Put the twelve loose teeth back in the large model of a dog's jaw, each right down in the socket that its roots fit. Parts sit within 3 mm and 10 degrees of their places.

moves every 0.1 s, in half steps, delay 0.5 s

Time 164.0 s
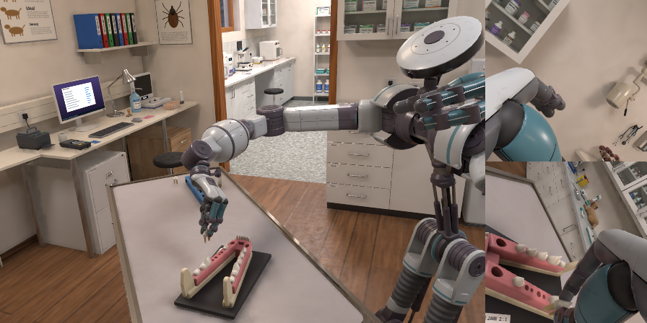C520 R471658517478587456569482430000t522544652i525572655m509556579e526608646 L564541394403522511515517597119t521514652i530370654m506370654e654645407

R502504499
hold
hold
R500504500500498500500
R498506501500496500500
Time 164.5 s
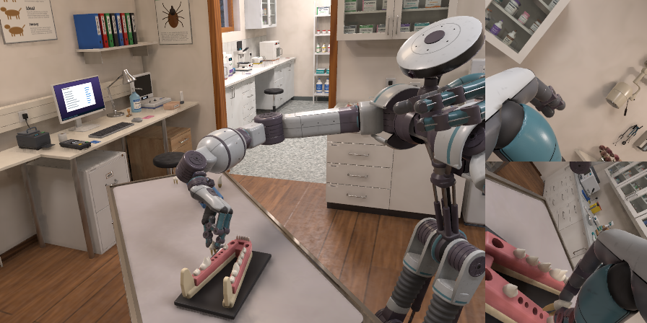C520 R474662510484587453578482440000t522544652i525572655m509556579e525611637 L564541394403522511515517597119t521514652i530370654m506370654e654645407

R498508501499496498500
R500508500
R500512500500498500500
R500512500
R500516500
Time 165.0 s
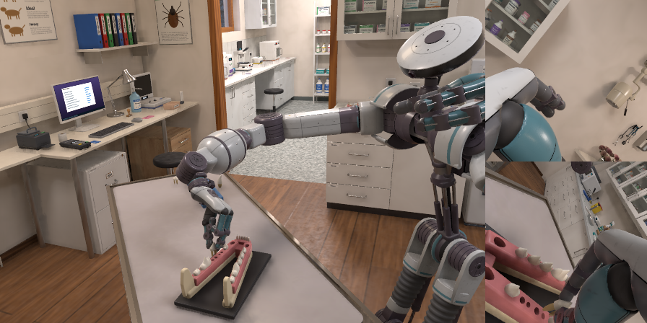C520 R474663509485587453579482441000t522544652i525572655m509556579e525612637 L564541394403522511515517597119t521514652i530370654m506370654e654645407

R500516500
R500518500
R500516500
R501514502
R500508500e499498503
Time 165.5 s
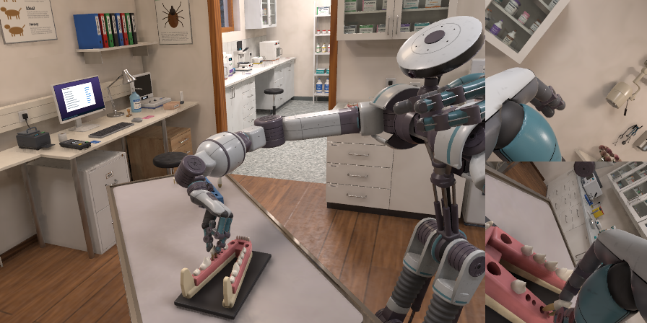C520 R474665509486587452580481443000t522544652i525572655m509556579e525614636 L564541394403522511515517597119t521514652i530370654m506370654e654645407

R500504500e498496501
R500502500e500498500
hold
R500502500
hold
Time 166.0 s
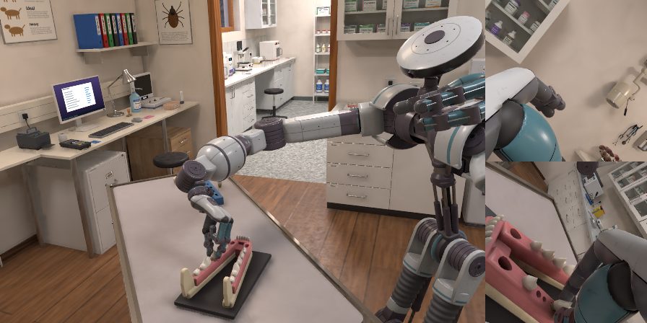C520 R474670509486587453580481443000t522544652i525572655m509556579e525616635 L564541394403522511515517597119t521514652i530370654m506370654e654645407

Rt503509498i501491497
Rt502506499i501493498
R500498500502500499500t500502499i500498499
R500496500505500497500t499500500i500501500
R499496498505498497500t500499500
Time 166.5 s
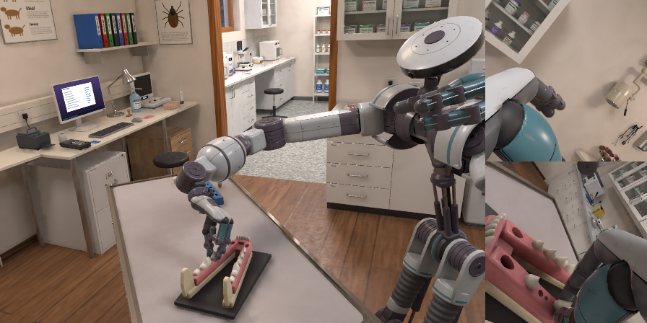C520 R474671509486587453580481443000t522544652i525572655m509556579e525616635 L564541394403522511515517597119t521514652i530370654m506370654e654645407

R499498498503498498500i500501500
Rt500499500i500501500
Rt500497500i500503500
Rt500497500i500503500
Rt500497500i499504500m500498504
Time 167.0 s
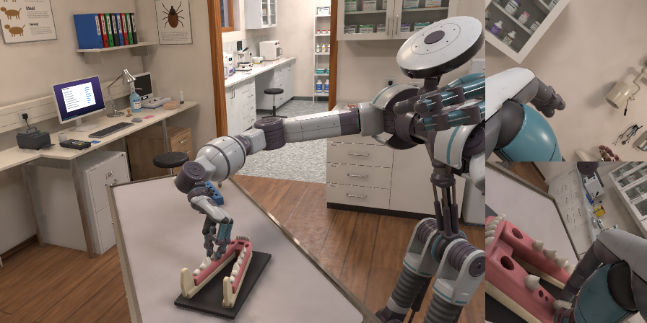C520 R474670510487588454580482442002t522542653i524573655m509556579e525615635 L564541394403522511515517597119t521514652i530370654m506370654e654645407

R500498500t500498500i499503500m500499504
R499490506500502500500t500498500m500499509
R496478515498504501500m500500507
R491460533498506501500i500501500m500501505
R485450552498510501500m500500503e504470553
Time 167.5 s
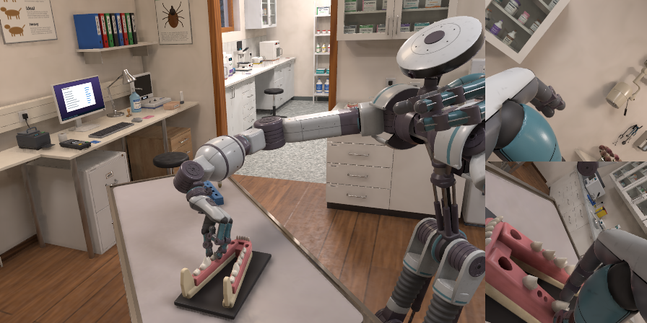C520 R474670510488589455580482443006t522540653i524576655m509556579e525615633 L564541394403522511515517597119t521514652i530370654m506370654e654645407

R477458576498514501500m500500503e511470573
R473478596498518501500e518484587
R467494612500520500500m500500502e525496597
R461496621499522503500t500498500i499501500e531496598
R460500626499522503500e535496597
